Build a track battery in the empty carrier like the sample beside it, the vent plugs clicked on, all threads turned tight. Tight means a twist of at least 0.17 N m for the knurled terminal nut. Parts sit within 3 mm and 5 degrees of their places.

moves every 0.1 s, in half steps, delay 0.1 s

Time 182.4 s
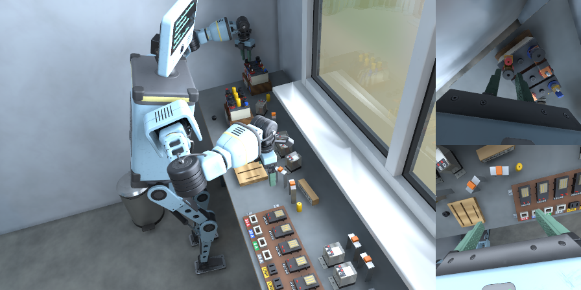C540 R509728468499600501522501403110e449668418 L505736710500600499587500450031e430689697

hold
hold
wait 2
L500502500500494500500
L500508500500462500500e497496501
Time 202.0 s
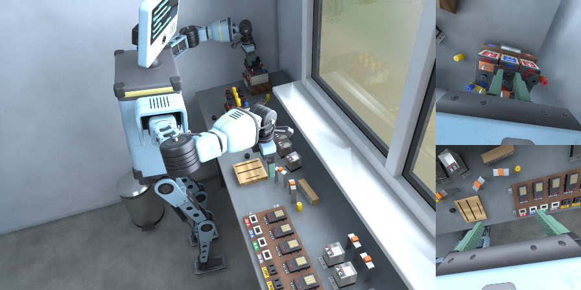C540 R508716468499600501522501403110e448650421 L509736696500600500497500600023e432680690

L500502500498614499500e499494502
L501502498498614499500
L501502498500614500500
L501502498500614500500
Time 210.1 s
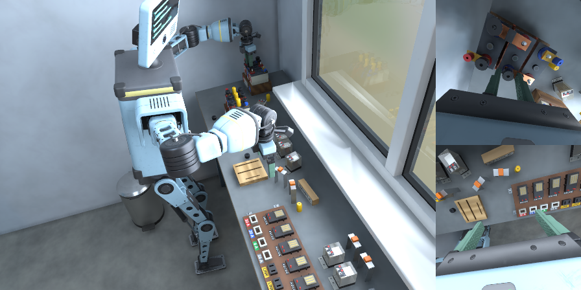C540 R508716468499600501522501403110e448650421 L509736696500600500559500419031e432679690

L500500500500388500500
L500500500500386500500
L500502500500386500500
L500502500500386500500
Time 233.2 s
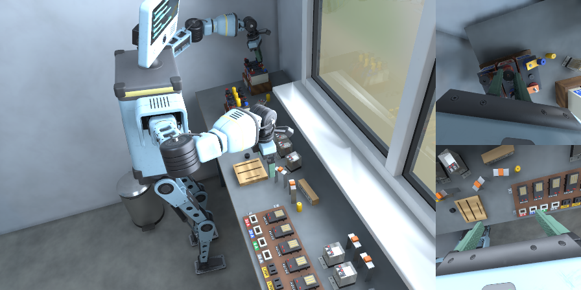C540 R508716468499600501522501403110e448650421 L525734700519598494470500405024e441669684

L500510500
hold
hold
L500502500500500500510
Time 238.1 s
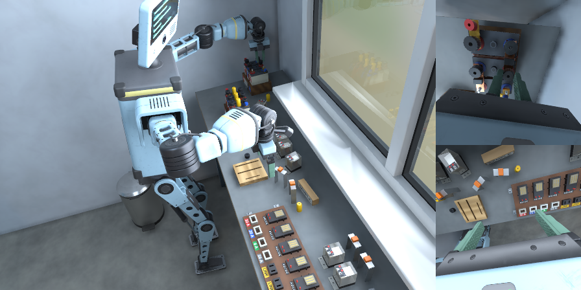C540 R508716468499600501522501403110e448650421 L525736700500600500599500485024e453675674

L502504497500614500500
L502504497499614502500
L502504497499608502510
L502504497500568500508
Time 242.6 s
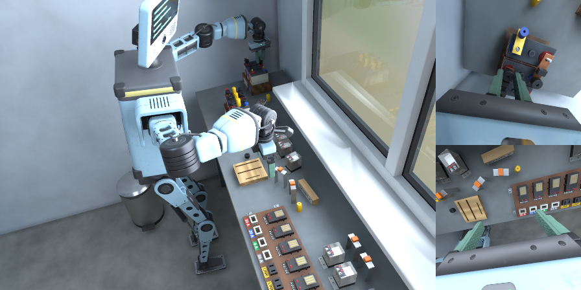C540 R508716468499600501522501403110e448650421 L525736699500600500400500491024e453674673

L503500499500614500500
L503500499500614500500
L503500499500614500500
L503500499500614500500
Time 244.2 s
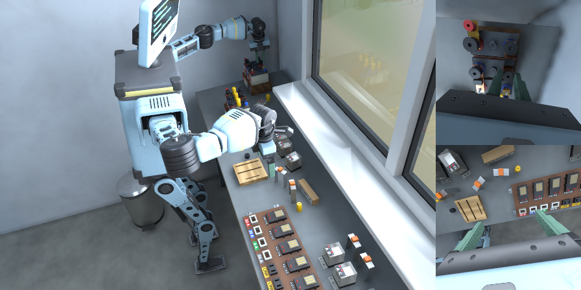C540 R508716468499600501522501403110e448650421 L525736700500600500599500484024e453675674

L503500495500614500500
L502500497500614500500
L500500496499606502510
L500500496499568502507
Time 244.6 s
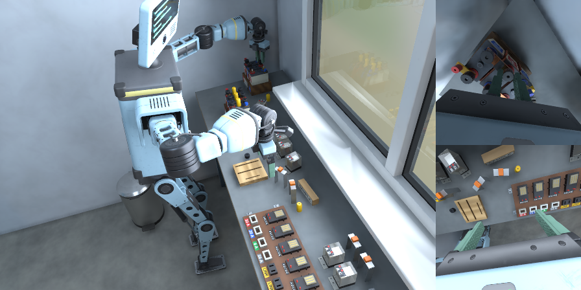C540 R508716468499600501522501403110e448650421 L526736700500600500555500417030e453676674

hold
hold
L499500502500492500500
L500500500500454500500
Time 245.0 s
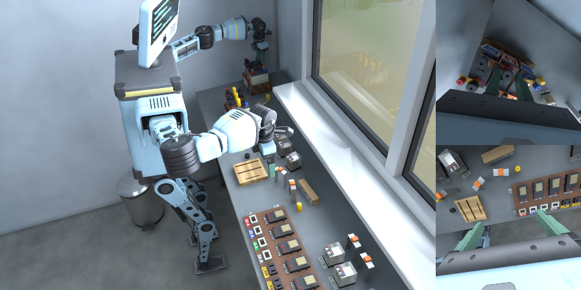C540 R508716468499600501522501403110e448650421 L526737699500600500547500412031e453676674

L500500500500410500500
L500500500500390500500
L500500500500388500500
L500500500500388500500
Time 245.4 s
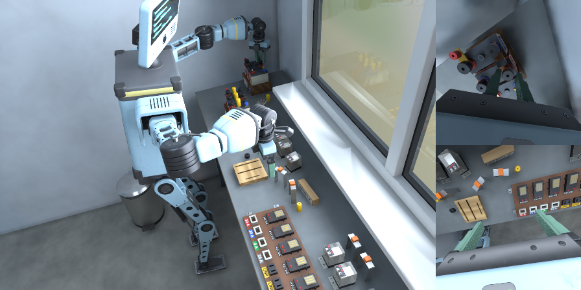C540 R509716468499600501522501403110e448650421 L526737699500600500591500458031e453676674

L500500500500386500500e500492500
L500500500500386500500
L501500498500388500500
L500500500500388500500
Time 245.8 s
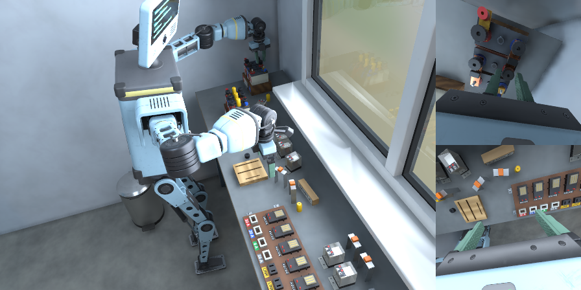C540 R508716468499600501522501403110e448651421 L526737699500600499587501549031e453675673

L500498500500388500500
L500498500500386500500
L502500501500386500500
L502500501500388500500
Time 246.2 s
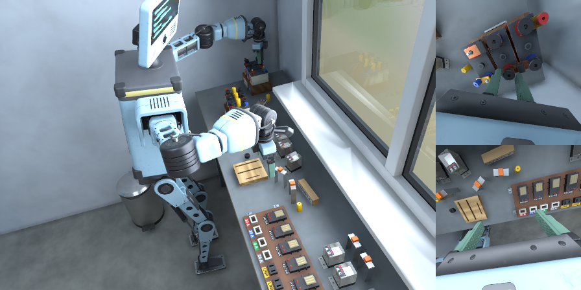C540 R508716468499600501522501403110e448651421 L526736699500600499521501598031e453675673

L500500500502388501500
L500500500502386501500
L500500500500386500500
L500500500500386500500
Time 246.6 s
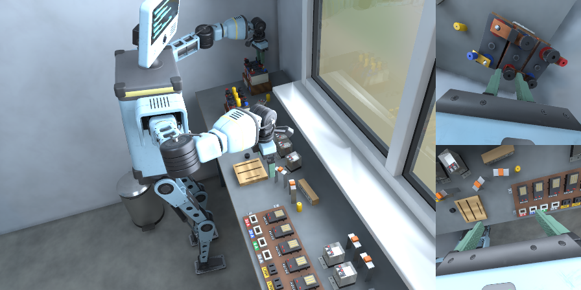C540 R508716468499600501522501403110e448651421 L526736699500600500449500586031e454675673

L499500502500388500500
L500500500500386500500e500490500
L500500500500388500500
L501500498502386501500
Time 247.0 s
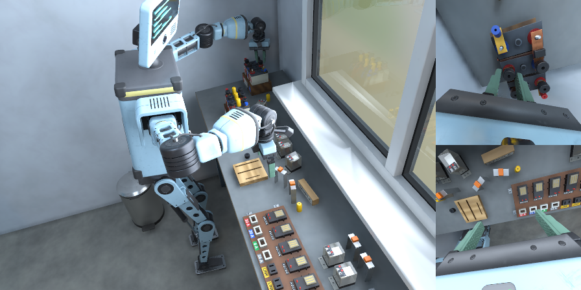C540 R508716468499600501522501403110e448651421 L526737699500600499400500509031e454673673

L500500500500386500500
L500500500500386500500
L499500502500386500500
L500500500500388500500
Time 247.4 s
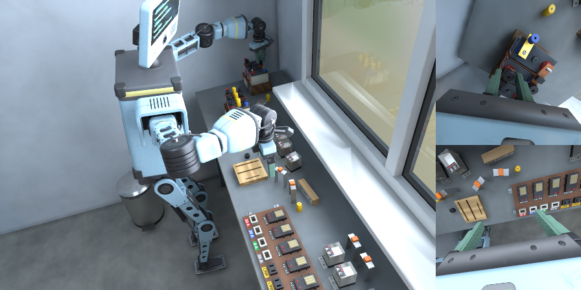C540 R508716468499600501522501403110e448651421 L526737699500600500427500431031e454673673

L498500499500396500469
L498502499500434500500
L500500500500476500500
hold
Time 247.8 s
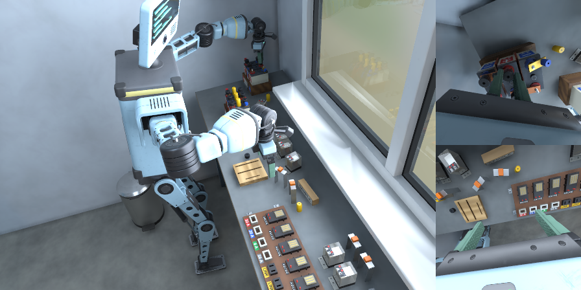C540 R509716468499600501522501403110e448651421 L526736700500600500470500405022e454673673

hold
hold
L498500499499546502500
L498500499499594502500
L498500499500612500500
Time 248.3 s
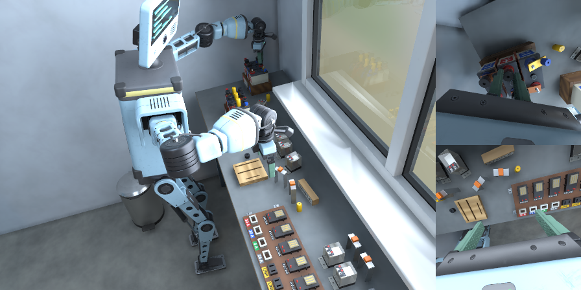C540 R509716468499600501522501403110e448651421 L526737699500600500448500414022e454673673

L500500500500612500500
L500500500500612500500
L500500500500614500500
L502500501500614500500
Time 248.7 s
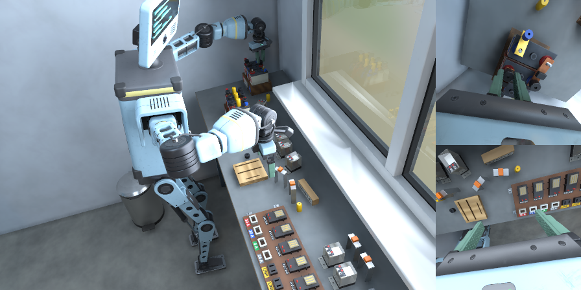C540 R508716468499600501522501403110e448651420 L525737699500600500402500481022e453674674

L502500501500614500500
L502500501500614500500
L503500502500616500500
L504500500500614500500
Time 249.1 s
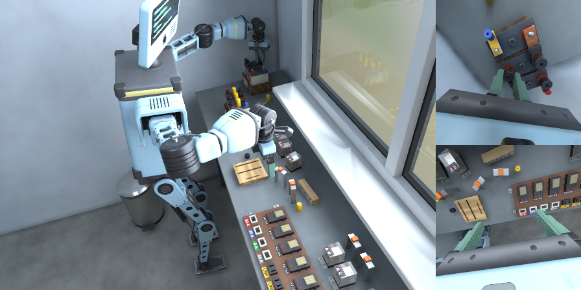C540 R508716468499600501522501403110e448651421 L525737699500600500421500562022e453675674

L504500500500614500500e504496493
L504500500500612500500
L505500499500612500500
L505500499501614498500
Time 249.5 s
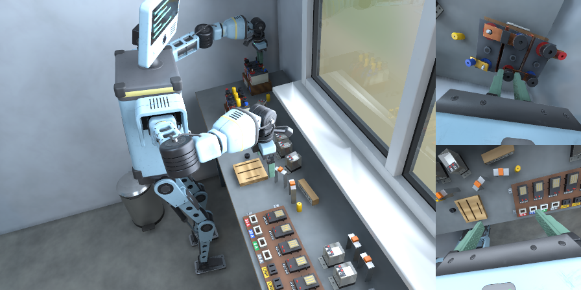C540 R508716468499600501522501403110e448651421 L525737700499600500493500600022e453674673

L505500499499614497500
L506500497498616499500
L505500496498616499500
L505500496498614499500
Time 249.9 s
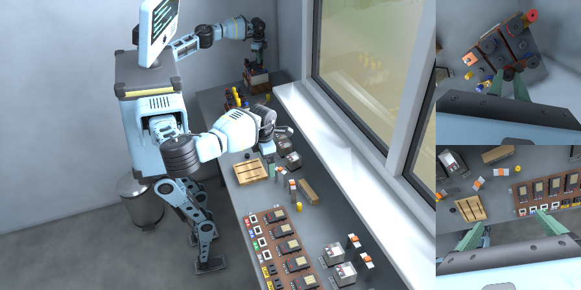C540 R508716468499600501522501403110e448651421 L525737700499600500563500578022e453675674

L505500496498614499500
L503500495498614499500
L503500495498614499500
L503500495497614501500
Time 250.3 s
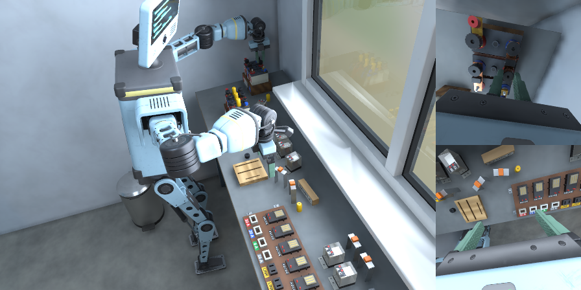C540 R508716468499600501522501403110e448651421 L525737700500600500600500494022e453676674

L501500494499614502500
L501500494500614500500
L500500496500606500510
L500500496499566502509
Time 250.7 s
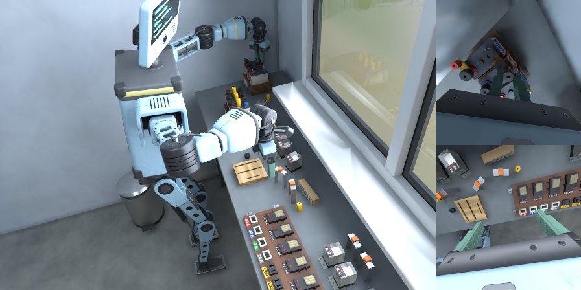C540 R509716468499600501522501403110e448651421 L526737700500600500569500428022e453676674

L500500496499524502500
hold
L500500500500492500500
L499500502500452500500
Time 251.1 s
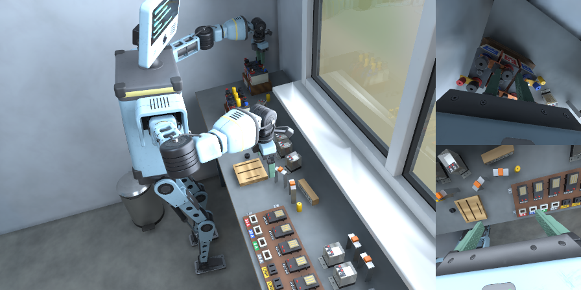C540 R509716468499600501522501403110e448651421 L526737699500600500546500411031e453676674

L499500502500410500500
L500500500500390500500
L501500498500386500500e500492500
L500500500501384498500
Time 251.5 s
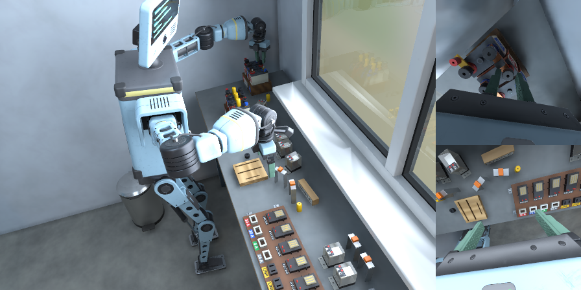C540 R508716468499600501522501403110e448651421 L526737699500600499585500448031e453676674

L500500500500384500500
L499500502500384500500
L500500500500386500500
L500500500500386500500
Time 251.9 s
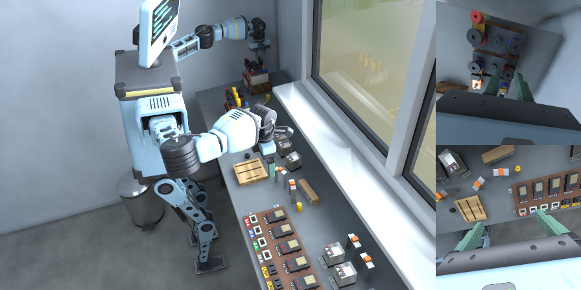C540 R508716468499600501522501403110e448651420 L526737699500600499591500541031e453675674

L500500500500386500500
L500500500500386500500
L500498500500384500500
L500498500500384500500
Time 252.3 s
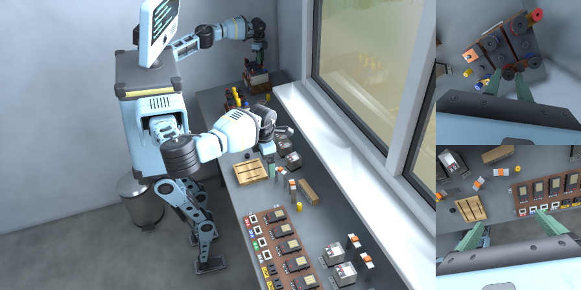C540 R508716468499600501522501403110e448651420 L526737699500600499530501596031e453675674

L500500500500384500500
L500502500500386500500
L500500500502386501500
L500500500502386501500e504492493
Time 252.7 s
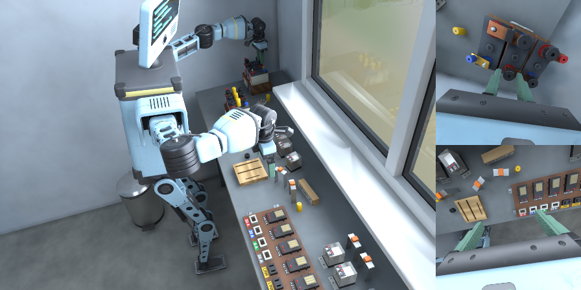C540 R508716468499600501522501403110e448651420 L526737699500600499447501584031e453675674

L501500498500386500500
L500500500500384500500
L500502500500386500500
L500500500500386500500
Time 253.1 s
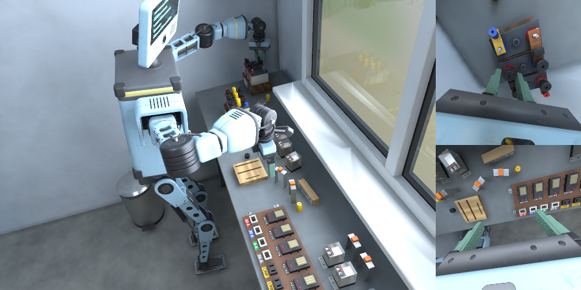C540 R508716468499600501522501403110e448650421 L526737699500600500403500526031e454674673

L500500500500394500469
L499500502500432500500
L500500500
hold
